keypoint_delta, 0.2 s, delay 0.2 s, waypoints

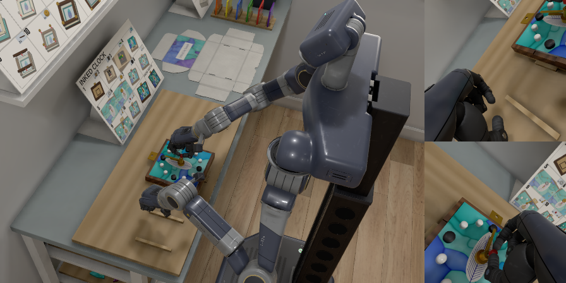R -33 1236 1049, 0 100 1, -95 0 31, 1, tips 18 34 107, 18 55 109, 7 45 62, -10 43 56, -22 41 51. L -94 1237 826, 0 100 0, 73 0 -68, 11, tips 17 -29 107, 18 -65 108, 6 -44 74, -10 -40 66, -21 -39 60. Base. Camera 1330, 5 74 67, 100 -6 0

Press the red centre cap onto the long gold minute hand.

R499504502496499499505500497t499505497i502492495m500500500r500499501l500500501 L500500500496500503503500497t500500500i500500500m500500499r500500500l500499500 B501500500
